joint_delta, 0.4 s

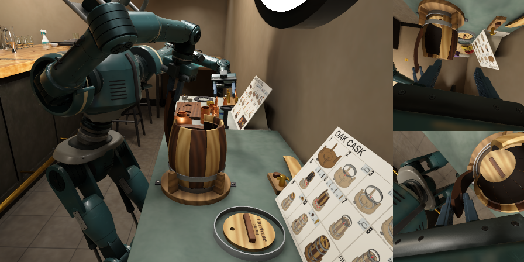R joints 122 15 -96 104 -44 86 2, 293 14 306, -26 3 -97, 96 -12 -26, 20. L joints 47 103 -55 111 163 -57 -93, 381 324 260, 32 -85 -41, 95 31 9, 66. Torso joints 380. Base. Camera 705 -790 531, -35 87 -36, 92 38 4

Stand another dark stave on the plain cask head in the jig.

R473504475489469490475481 L630545345501502455456500 B500500500
